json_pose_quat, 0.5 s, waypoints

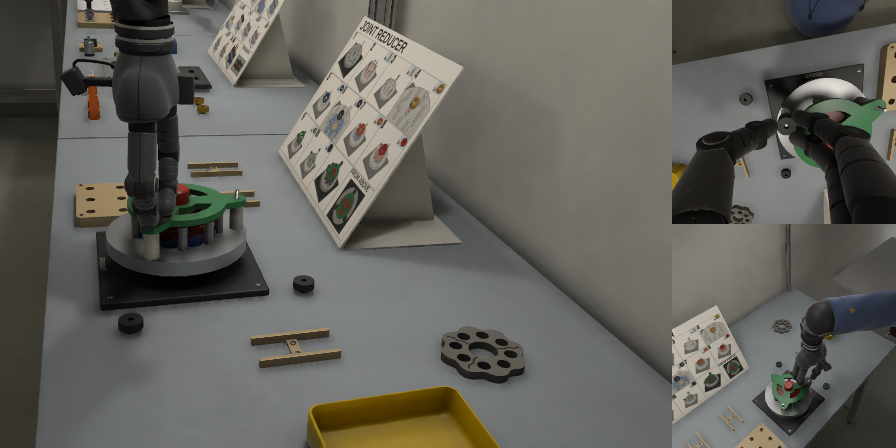R 429 -537 118, 0 0 -100, 51 86 0, 15, tips 0 -19 176, 15 19 178, -15 18 178. Base. Camera 141 -1259 450, 56 72 -41, 81 -58 8
{"arm": {"position": [0.429, -0.537, 0.118], "rotation": [0.002, 0.262, 0.965, 0.001], "gripper": 0.015, "thumb": [0.000, -0.019, 0.176], "index": [0.015, 0.019, 0.178], "middle": [-0.015, 0.018, 0.178]}, "base": [0.000, 0.000, 0.000]}

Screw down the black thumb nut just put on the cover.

{"arm": {"position": [0.428, -0.534, 0.118], "rotation": [0.001, 0.667, 0.746, 0.000], "gripper": 0.000, "thumb": [0.000, -0.011, 0.173], "index": [0.015, 0.013, 0.176], "middle": [-0.015, 0.010, 0.175]}}
